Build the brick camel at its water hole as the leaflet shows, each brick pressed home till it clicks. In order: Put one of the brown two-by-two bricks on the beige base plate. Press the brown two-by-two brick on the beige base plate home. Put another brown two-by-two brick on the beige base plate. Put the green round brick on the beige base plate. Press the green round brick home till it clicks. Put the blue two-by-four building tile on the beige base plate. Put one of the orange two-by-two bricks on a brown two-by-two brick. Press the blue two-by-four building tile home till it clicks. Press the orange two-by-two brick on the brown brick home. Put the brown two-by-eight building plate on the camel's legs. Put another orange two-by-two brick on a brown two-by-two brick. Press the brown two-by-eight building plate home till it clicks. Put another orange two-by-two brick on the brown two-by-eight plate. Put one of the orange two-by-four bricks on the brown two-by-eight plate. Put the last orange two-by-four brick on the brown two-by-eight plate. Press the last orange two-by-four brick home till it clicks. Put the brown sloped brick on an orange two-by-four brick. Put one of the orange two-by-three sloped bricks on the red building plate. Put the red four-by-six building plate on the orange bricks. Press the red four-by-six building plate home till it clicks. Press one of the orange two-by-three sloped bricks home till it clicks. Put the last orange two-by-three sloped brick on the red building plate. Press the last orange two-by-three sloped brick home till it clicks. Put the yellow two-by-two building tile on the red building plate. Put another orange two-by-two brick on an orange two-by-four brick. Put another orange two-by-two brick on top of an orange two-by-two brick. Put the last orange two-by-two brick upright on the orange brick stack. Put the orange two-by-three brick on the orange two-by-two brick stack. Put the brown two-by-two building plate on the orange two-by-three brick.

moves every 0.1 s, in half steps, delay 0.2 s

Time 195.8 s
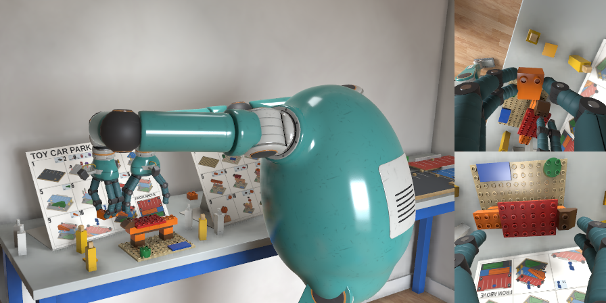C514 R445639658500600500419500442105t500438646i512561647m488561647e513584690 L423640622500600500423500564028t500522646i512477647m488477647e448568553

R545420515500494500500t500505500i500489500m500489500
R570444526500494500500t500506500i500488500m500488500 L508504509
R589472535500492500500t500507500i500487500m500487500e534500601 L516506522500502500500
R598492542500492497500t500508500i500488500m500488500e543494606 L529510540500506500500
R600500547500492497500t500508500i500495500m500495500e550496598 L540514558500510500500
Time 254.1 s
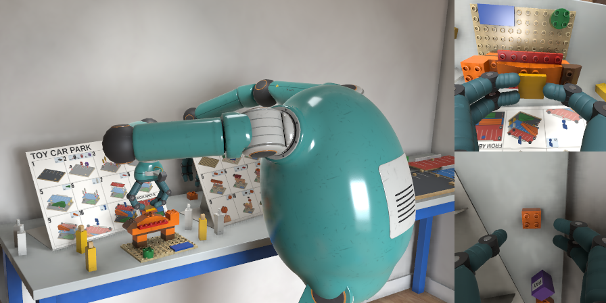C514 R473660766500600500451500587057t500462645i512537646m488537646e536574738 L449651656500600500420500439025t500523630i512481631m488481631e443583583

L502512501
L499512502
L500508500
L503504500
L501504498
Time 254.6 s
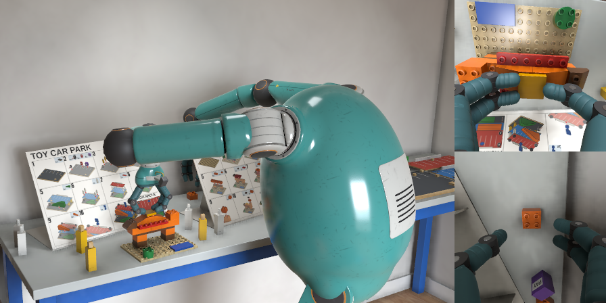C514 R473660766500600500451500587057t500462645i512537646m488537646e536574738 L449654657500600500420500440025t500523630i512481630m488481631e443585583

L501506496
L500506497
hold
L498508499
L500512500
L500516497500500497500
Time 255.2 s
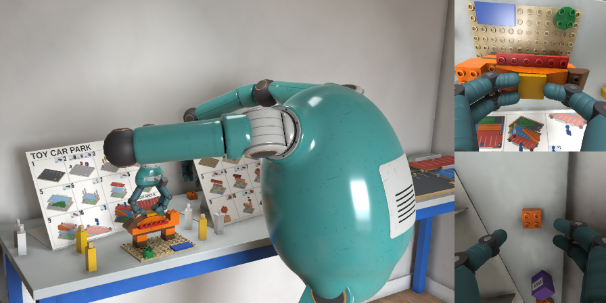C514 R473660766500600500451500587057t500462645i512537646m488537646e536574738 L449654657500600501420501440025t500523630i512481630m488481630e443585583

L500516497
L500516497501500496500
L500518497
hold
L501518496
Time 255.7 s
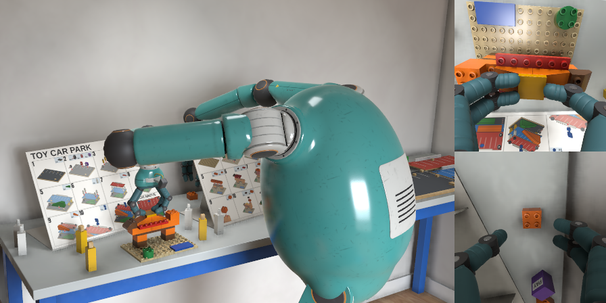C514 R473660766500600500451500587057t500462645i512537646m488537646e536574738 L449655657502600502420503440026t500523629i512481630m488481630e443586582

hold
hold
L500510497497498500500t500497500i500502500m500503500
L501504498495498503500t500499500i500501500m500501500
L500502500t500501500i500499500m500499500
L498500499499500502500t500502500i500497500m500498500
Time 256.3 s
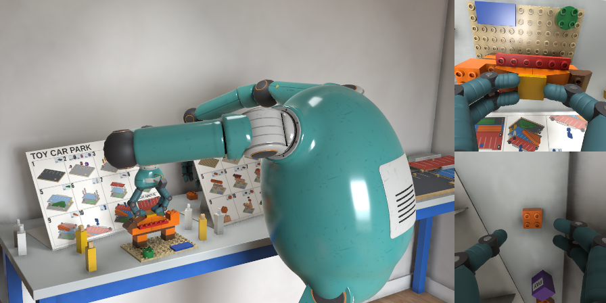C514 R473660766500600500451500587057t500462645i512537646m488537646e536574738 L449655657501600500421501439026t500524629i512481630m488481630e443586583

L500488497t500504500i500496500m500496500
L500470494t500505500i500495500m500495500
L493452481t500506501i500492501m500492501e496464478
L487444460t500504501
L478452434
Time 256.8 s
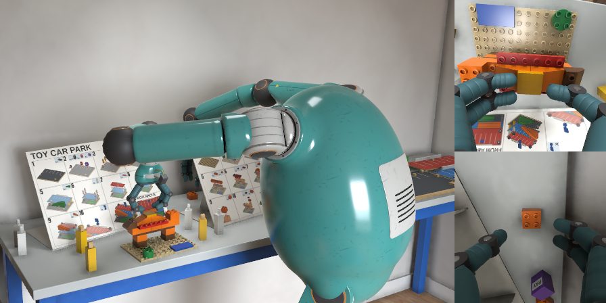C514 R473660766500600500451500587057t500462645i512537646m488537646e536574738 L448649655500600500421500439036t500529629i512475630m488475630e442581581

L471466414
L470482406m500499500
L469490404
L468494406
L469496407
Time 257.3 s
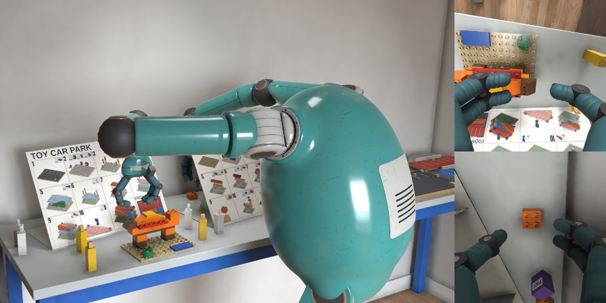C514 R473660766500600500451500587057t500462645i512537646m488537646e536574738 L440640630500600500421500439043t500531630i512471631m488471631e446572558

L469500410
L473502418
L480500438
L487500460
L493500481
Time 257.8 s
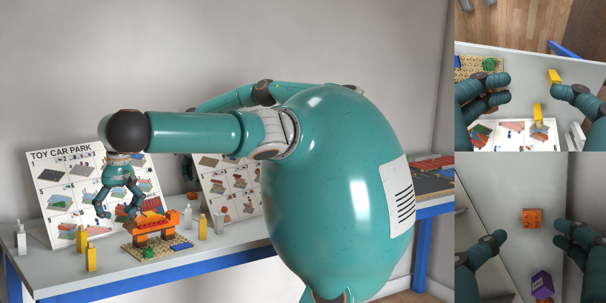C514 R473660766500600500451500587057t500462645i512537646m488537646e536574738 L434640610500600500421501439043t500531630i512471631m488471631e455565540

L497500495499500502500
hold
hold
hold
R499516502499502502500t500504500i500496500m500496500
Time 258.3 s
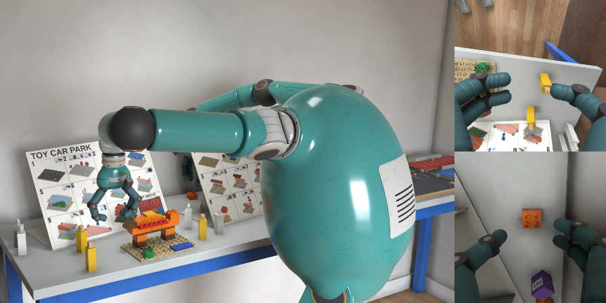C514 R473660766500600500451500587057t500462645i512537646m488537646e536574738 L433640607500600500421500439043t500531630i512471631m488471631e456564539

R496532502499504502500t500505500i500495500m500495500
R497546500i500495500 L500502500
R497548500500502500500t500505500i500495500m500495500
R500542500t500504500i500495500m500495500
R500528500t500504500i500495500m500495500
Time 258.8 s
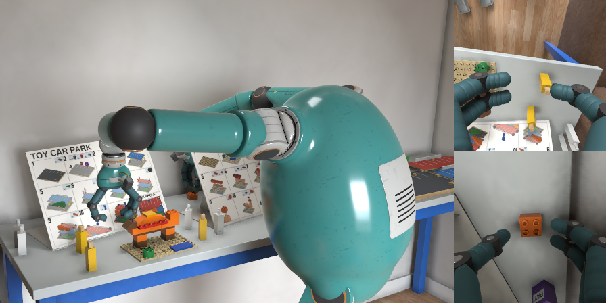C514 R472670766500600500453500588046t500468645i512531647m488531647e534582735 L433640607500600500421500439043t500531630i512471631m488471631e456564539

R500514500t500504500i500495500m500495500
R500506500t500504500i500495500m500495500
Rt500504500i500495500m500495500
Rt500504500i500495500m500495500
Rt500504500i500495500m500495500
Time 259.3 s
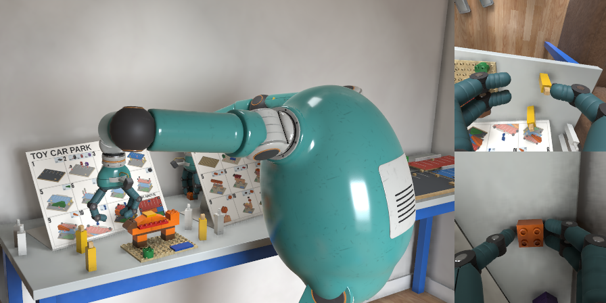C514 R472673766500600500453500588033t500474645i512524647m488524646e534586734 L433640607500600500421500439043t500531630i512471631m488471631e456564539

Rt500504500i500495500m500495500
Rt500499500i500499500m500499500
Rt500503499i500498499m500498499
Rt500506499i500497499m500497499
hold
R500496500t500506499i500496499m500496499
R500482500e497482500
R500462500e502462507
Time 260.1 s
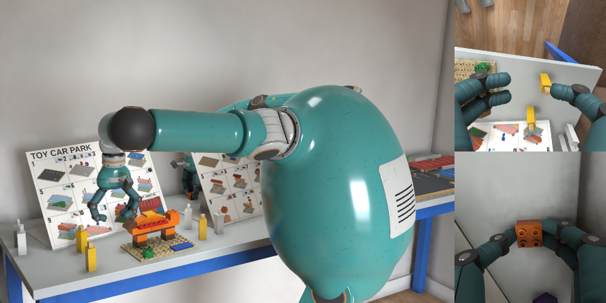C514 R472673766500600500453500588028t500476646i512521647m488521647e534586734 L433640607500600500421500439043t500531630i512471631m488471631e456564539

R497434497e508438518
R498414493
R493398486498498499500
R488394477498496499500
R481404460500496500500
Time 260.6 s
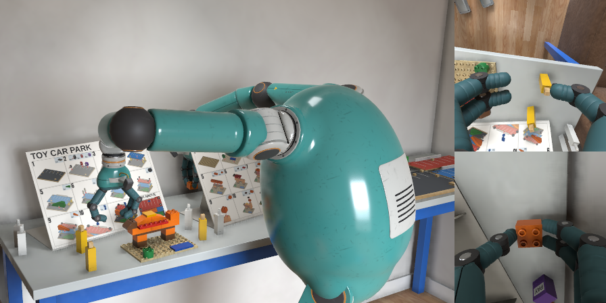C514 R472656765500600500453500588028t500476646i512521647m488521647e536569738 L433640607500600500421500439043t500531630i512471631m488471631e456564539

R473414445500496500500e494434482
R466434429e481448470
R460454415498496499500e473466464
R458478405
R456492401500496500500
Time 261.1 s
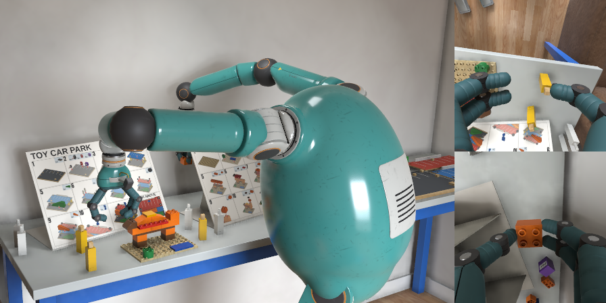C514 R464632748500600499449500586028t500476646i512521647m488521647e534554732 L433640607500600500421500439043t500531630i512471631m488471631e456564539

R463498396500494500500
R471498396e473486455
R481500394500496500500e477480456
R491500392500494500500e481478460
R501502392e486476464
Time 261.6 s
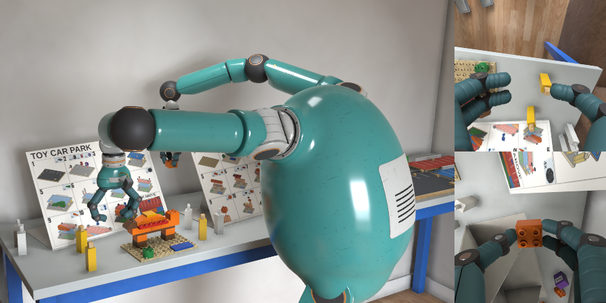C514 R454631720500600500446500584028t500476646i512521647m488521647e526550721 L433640607500600500421500439043t500531630i512471631m488471631e456564539

R508496393500496500500
R516502392
R521504394499496502500
R526512396e490476460
R527524402500496500500
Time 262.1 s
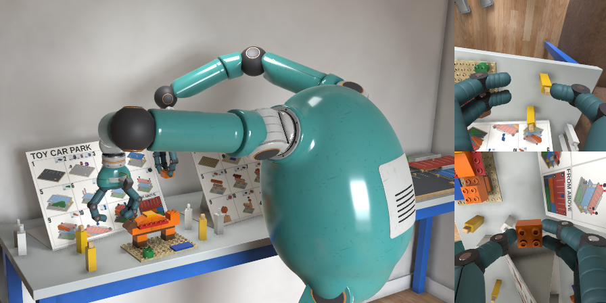C514 R457632690500600500443500582028t500476646i512521647m488521647e523543711 L433640607500600500421500439043t500531630i512471631m488471631e456564539

R522544416
R516560435498498499500
R509558462498498499500
R502544486
R500524497
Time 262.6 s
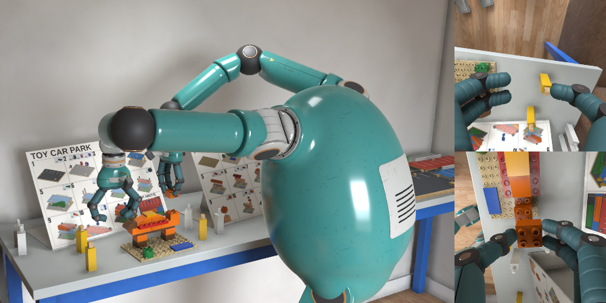C514 R463644669500600500440500580028t500476646i512521647m488521647e518546701 L433640607500600500421500439043t500531630i512471631m488471631e456564539

R500508500
hold
hold
R502504501t500511496i500492497m500492497e500496494
R502508501500500503500t500518492i500486495m500486495
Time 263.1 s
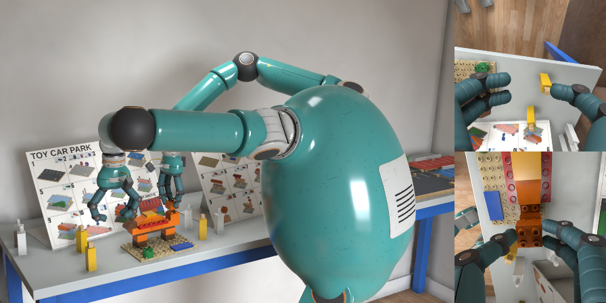C514 R463647669500600500440501580028t500476646i512521647m488521647e517548701 L433640607500600500421500439043t500531630i512471631m488471631e456564539

R500508500t500522491i500483494m500483494
R499508502i500483494
R499508502m500483494
R500506500
R500504500
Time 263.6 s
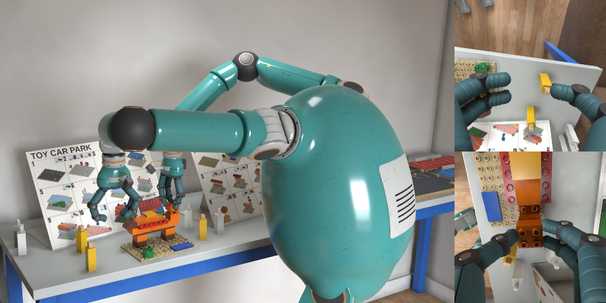C514 R463649669499600500440500580026t500478645i512521646m488521646e517548700 L433640607500600500421500439043t500531630i512471631m488471631e456564539

R500502503
hold
R502502501
R503502497
hold
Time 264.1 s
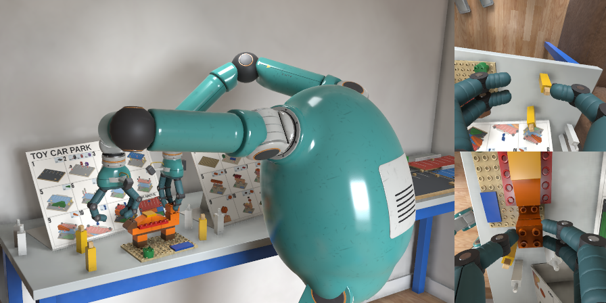C514 R463650670499600500440500580026t500478645i512521646m488521646e517549700 L433640607500600500421500439043t500531630i512471631m488471631e456564539

R501506498
R500508500
R500512500502500501500
R500514500
R502516501502500501500
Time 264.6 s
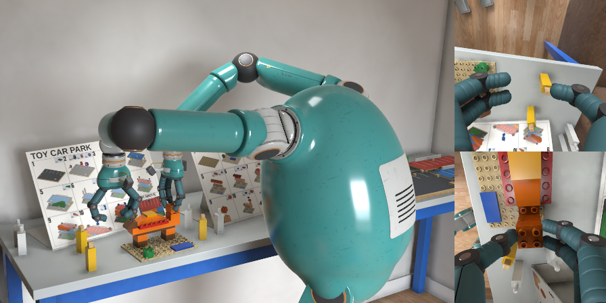C514 R463650669498600500440499580025t500478645i512520646m488521646e517549700 L433640607500600500421500439043t500531630i512471631m488471631e456564539

R502516501502500501500
R502518501503500500500
R502522501503500500500
hold
hold
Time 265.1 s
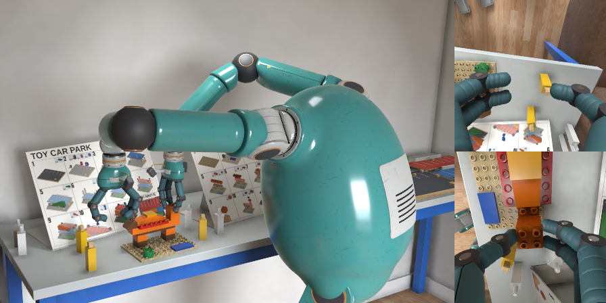C514 R463651669497600502441497580025t500478644i512520646m488520646e517549699 L433640607500600500421500439043t500531630i512471631m488471631e456564539

R502508501497500497500t500516494i500487496m500487496
R500498500495500496500t500505498i500496499m500496499
R500498500t500499500i500501500m500501500
R500496500498500499500t500498500i500502500m500502500
R500482500t500498500i500503500m500503500
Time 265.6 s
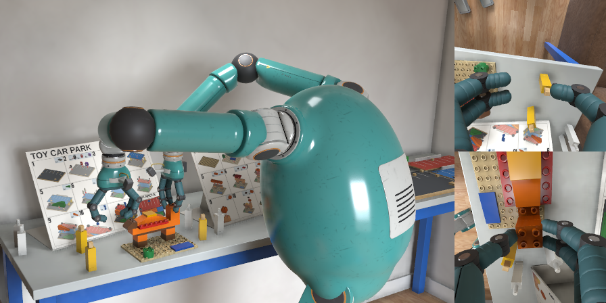C514 R463651669499600500441499580028t500476644i512521646m488521646e517549700 L433640607500600500421500439043t500531630i512471631m488471631e456564539

R498464499t500497500i500504500m500504500
R500436500500504500500t500488500i500513500m500513500e514456499
R500414500501512498500t500488501i500513501e521444500
R500398500501516498500i500510500m500510500e524440500
R500398500501520498500i500505500e525444498
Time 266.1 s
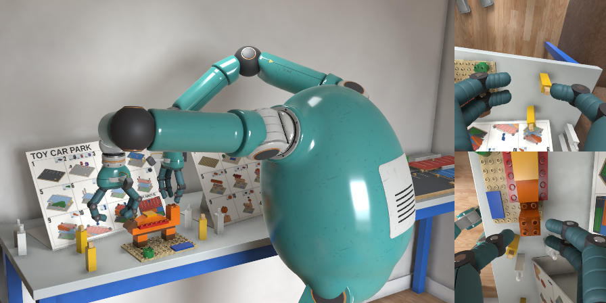C514 R463637669499600500444499583048t500466645i512532646m488532646e520541701 L433640607500600500421500439043t500531630i512471631m488471631e456564539

R500394500500522500500e528444498
R502392504498522499500e528446495
R510398513500524497500e531450503
R517402526501526498500e536460523
R532420546501526498500
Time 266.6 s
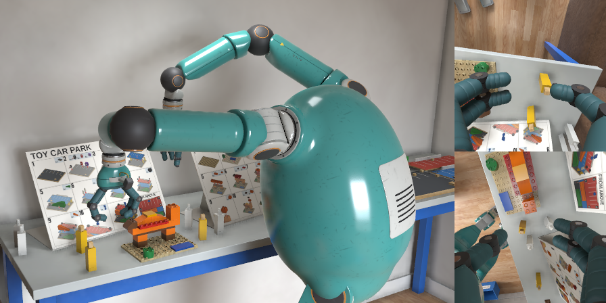C514 R464605671499600500465499594057t500462646i512537647m488536646e528525701 L433640607500600500421500439043t500531630i512471631m488471631e456564539

R546444566500526497500
R555464580500528500500
R563490586500530497500
R565502590500530497500e564496573
R562502590501530498500e567498569
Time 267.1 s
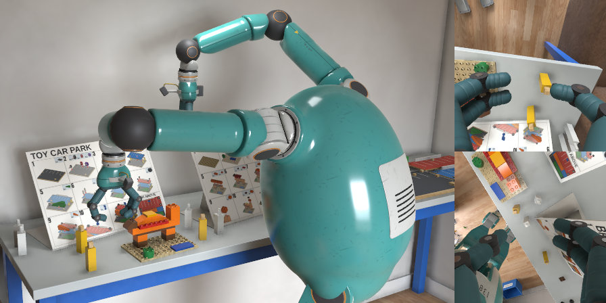C514 R477594689500600500488500599057t500462646i512537647m488536646e544516715 L433640607500600500421500439043t500531630i512471631m488471631e456564539

R562502590501532498500e569494554
R563498589500532497500
R565502587500532497500e571514559
R562500588501532498500
R562502590500532497500
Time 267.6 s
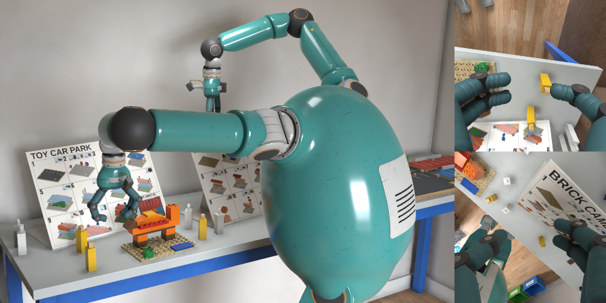C514 R494594714501600500518500598057t500462646i512537647m488536646e563517732 L433640607500600500421500439043t500531630i512471631m488471631e456564539

R563500589498534499500e576526547
R563500589501534498500e575528541
R563500589501534498500e570526532
R562500588500534497500e570534532
R562498590500534497500
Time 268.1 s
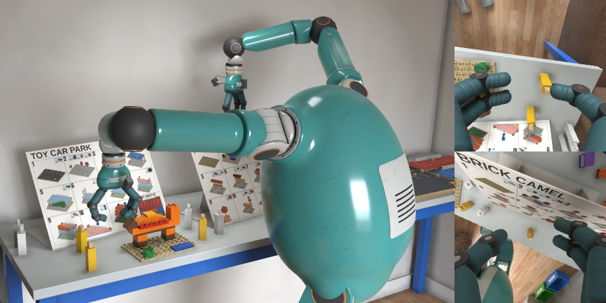C514 R512595738502600499549500587057t500462646i512537646m488536646e584523744 L433640607500600500421500439043t500531630i512471631m488471631e456564539

R563502592500534497500
R563502589500532500500
R562500588500532500500
R563500589500534497500
R563500589500534497500
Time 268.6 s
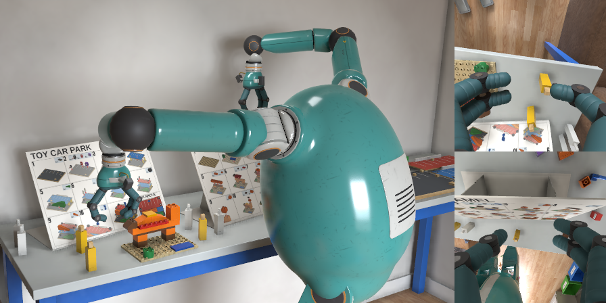C514 R529594763502600497574501567057t500462646i512537646m488536646e601532749 L433640607500600500421500439043t500531630i512471631m488471631e456564539

R560500589500532500500
R562500590500530500500
R563502589501530498500
R560516586501532498500
R555532580500530500500
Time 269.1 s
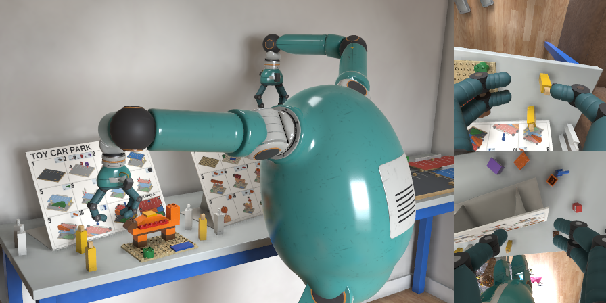C514 R547595788501600495591501541057t500462646i512537646m488536646e609538751 L433640607500600500421500439043t500531630i512471631m488471631e456564539

R544558565498530499500
R532584546501528498500
R519600527501528498500
R511604515500528500500
R503604508500526500500e491534513
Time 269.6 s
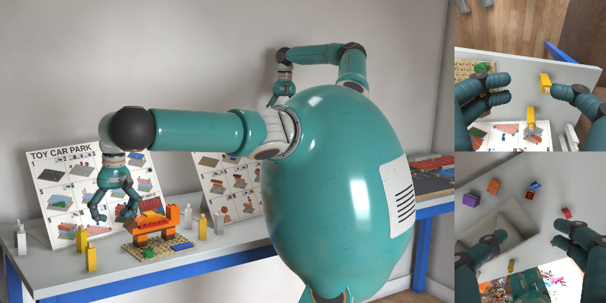C514 R558613804501600494599500514057t500462646i512537646m488536646e609544753 L433640607500600500421500439043t500531630i512471631m488471631e456564539

R500606503500524500500
R500608500500522500500
R498604499500522503500
R497602492499520502500
R493594486500518500500
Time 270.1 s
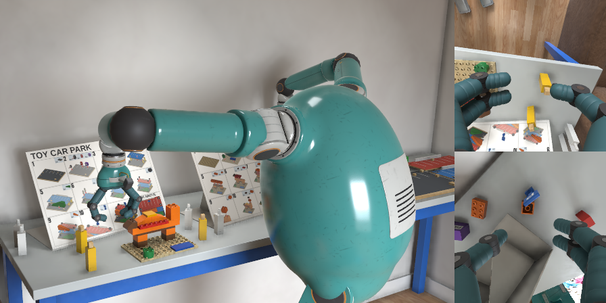C514 R558642805499600493600500491057t500462646i512537646m488536646e604554757 L433640607500600500421500439043t500531630i512471631m488471631e456564539

R490572487500514500500
R494546489500508500500
R497522495
hold
hold
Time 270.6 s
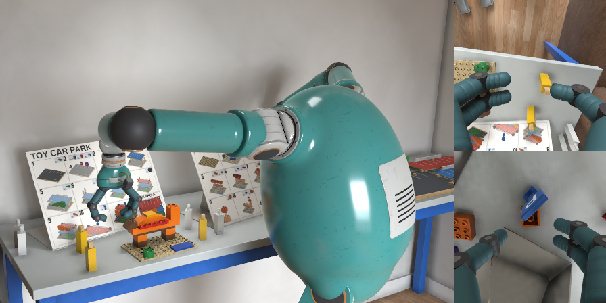C514 R557659802499600493598500481057t500462646i512537646m488536646e599560759 L433640607500600500421500439043t500531630i512471631m488471631e456564539

R502516501t500504500i500496500m500496500e493502499
R502532501502498501500t500505500i500495500e486512504
R500544503500496500500t500505500i500495500m500495500
R502548501m500498500
R500538500t500509498i500493499m500493499
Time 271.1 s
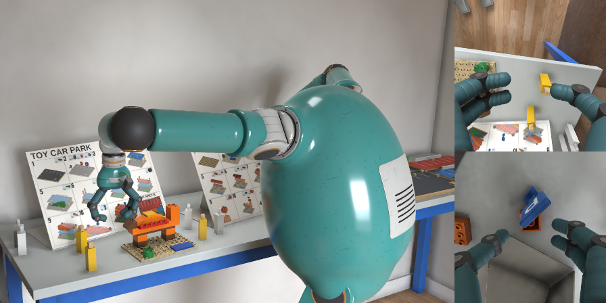C514 R557666802499600493598500482049t500466646i512533647m488533646e597563760 L433640607500600500421500439043t500531630i512471631m488471631e456564539

R500528500t500503499i500498499m500499500
R497514500t500499500i500500501
Ri500502501
R500500500
hold
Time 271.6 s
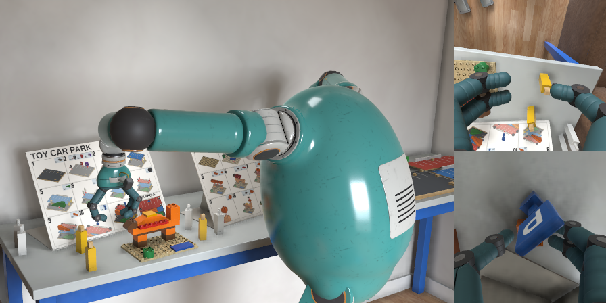C514 R557672802499600493598500483044t500469645i512531647m488531646e594568760 L433640607500600500421500439043t500531630i512471631m488471631e456564539

Rt500504501i500495500m500497501
Rm500496501
Rt500505500i500494500m500496500
Rt500506500i500494500m500495500
Rt500506500i500494500m500494500
Rt500506500i500494500
